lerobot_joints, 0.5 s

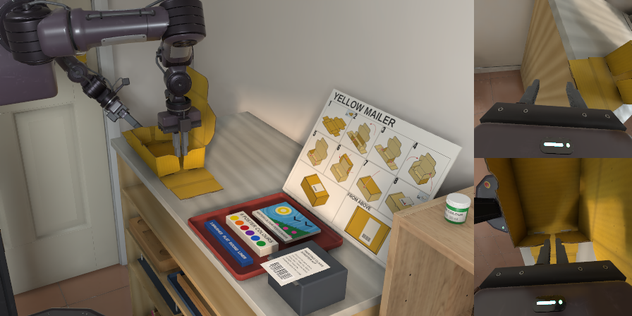R joints 95 22 -120 99 -61 0 77, 442 -81 70, 1 0 -100, 100 -2 1, 10. L joints 48 75 -102 92 4 14 91, 464 326 -14, 55 -51 -66, -34 -86 38, 54. Torso joints 812. Base. Camera -124 -1415 748, 44 79 -44, 87 -49 0
{"right_j1.pos": 95.2, "right_j2.pos": 22.1, "right_j3.pos": -119.7, "right_j4.pos": 98.7, "right_j5.pos": -61.4, "right_j6.pos": 0.4, "right_j7.pos": 76.7, "right_grip.pos": 9, "left_j1.pos": 48.2, "left_j2.pos": 75.4, "left_j3.pos": -101.9, "left_j4.pos": 91.7, "left_j5.pos": 4.2, "left_j6.pos": 14.5, "left_j7.pos": 90.9, "left_grip.pos": 50, "t1.pos": 811.9, "forward.pos": 0.0, "left.pos": 0.0, "turn_left.pos": 0.0}

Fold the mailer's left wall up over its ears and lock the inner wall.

{"right_j1.pos": 94.4, "right_j2.pos": 21.9, "right_j3.pos": -120.3, "right_j4.pos": 98.0, "right_j5.pos": -60.8, "right_j6.pos": 0.1, "right_j7.pos": 76.2, "right_grip.pos": 11, "left_j1.pos": 51.8, "left_j2.pos": 81.5, "left_j3.pos": -98.1, "left_j4.pos": 104.2, "left_j5.pos": -2.9, "left_j6.pos": 7.1, "left_j7.pos": 91.6, "left_grip.pos": 50, "t1.pos": 811.3, "forward.pos": 0.0, "left.pos": 0.0, "turn_left.pos": 0.0}
